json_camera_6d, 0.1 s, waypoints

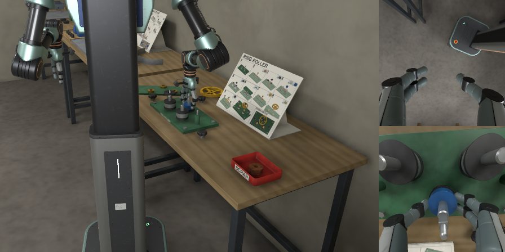R -1 -107 1941, -2 89 45, -49 -40 77, 45, tips 0 -31 145, 12 31 147, -12 31 147. L -607 -224 1852, -3 89 45, 45 41 -79, 55, tips 0 37 145, 12 -35 147, -12 -36 147. Base. Camera 1687, 3 -89 -45
{"right": {"position": [-0.001, -0.107, 1.941], "rotation": [-0.871, 0.204, -0.448, -0.491, -0.403, 0.772], "gripper": 0.045, "thumb": [0.000, -0.031, 0.145], "index": [0.012, 0.031, 0.147], "middle": [-0.012, 0.031, 0.147]}, "left": {"position": [-0.607, -0.224, 1.852], "rotation": [0.893, -0.179, 0.412, 0.449, 0.413, -0.792], "gripper": 0.055, "thumb": [0.000, 0.037, 0.145], "index": [0.012, -0.035, 0.147], "middle": [-0.012, -0.036, 0.147]}, "base": [0.000, 0.000, 0.000]}

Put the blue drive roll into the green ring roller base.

{"right": {"position": [-0.001, -0.104, 1.942], "rotation": [-0.871, 0.205, -0.447, -0.491, -0.404, 0.771], "gripper": 0.052, "thumb": [0.000, -0.036, 0.145], "index": [0.012, 0.035, 0.147], "middle": [-0.012, 0.035, 0.147]}, "left": {"position": [-0.607, -0.224, 1.853], "rotation": [0.892, -0.182, 0.415, 0.452, 0.413, -0.790], "gripper": 0.056, "thumb": [0.000, 0.038, 0.145], "index": [0.012, -0.036, 0.147], "middle": [-0.012, -0.036, 0.147]}, "base": [0.000, 0.000, 0.000]}
